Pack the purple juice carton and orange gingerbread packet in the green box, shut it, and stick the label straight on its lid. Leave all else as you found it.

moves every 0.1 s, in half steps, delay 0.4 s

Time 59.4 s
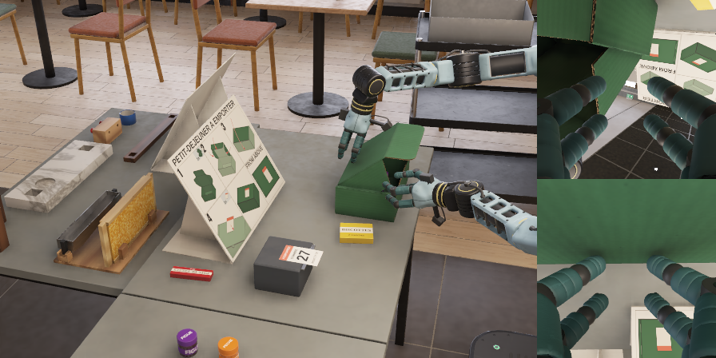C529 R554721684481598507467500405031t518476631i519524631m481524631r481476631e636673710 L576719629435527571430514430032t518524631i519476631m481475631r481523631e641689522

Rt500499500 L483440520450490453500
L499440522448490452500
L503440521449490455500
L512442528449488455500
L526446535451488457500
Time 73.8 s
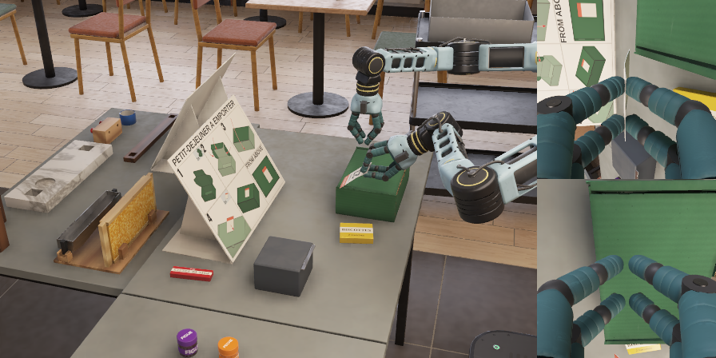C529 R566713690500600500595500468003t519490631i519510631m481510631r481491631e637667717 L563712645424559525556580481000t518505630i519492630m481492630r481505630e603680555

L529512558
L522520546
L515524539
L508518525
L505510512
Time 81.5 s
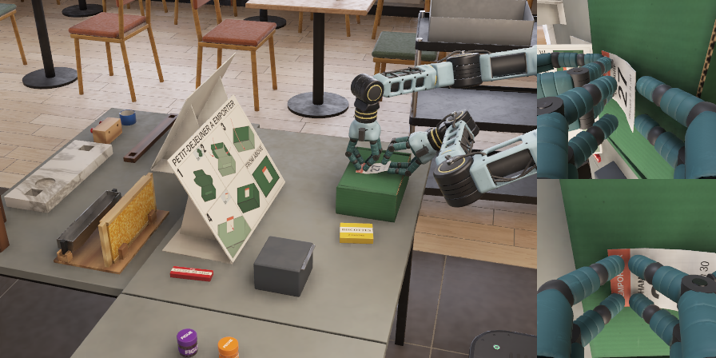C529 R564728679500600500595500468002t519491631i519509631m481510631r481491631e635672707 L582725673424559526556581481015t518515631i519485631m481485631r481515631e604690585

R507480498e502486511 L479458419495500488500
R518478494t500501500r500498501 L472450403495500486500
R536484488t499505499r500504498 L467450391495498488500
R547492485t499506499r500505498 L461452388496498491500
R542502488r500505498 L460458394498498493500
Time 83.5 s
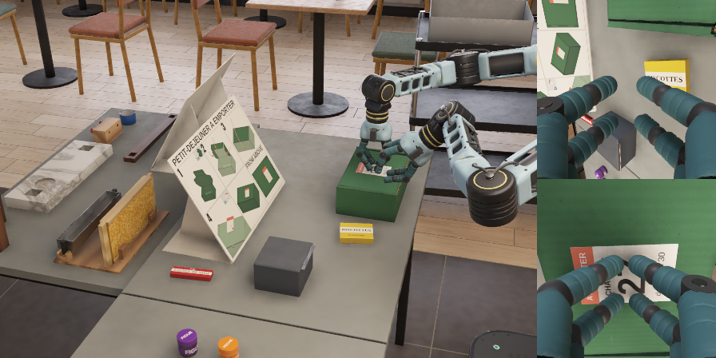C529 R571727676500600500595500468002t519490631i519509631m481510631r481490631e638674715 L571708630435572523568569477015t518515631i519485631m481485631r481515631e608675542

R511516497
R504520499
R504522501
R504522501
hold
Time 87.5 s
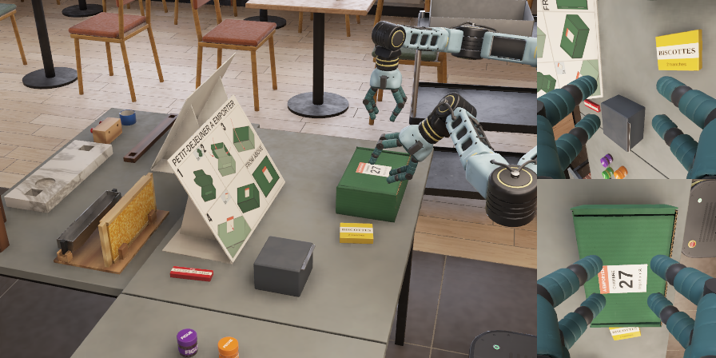C529 R579697694500600500595500468036t519474631i519527631m481526631r481473631e644660730 L568698620435572523568569477046t518531631i519469631m481469631r481531631e614669532

done
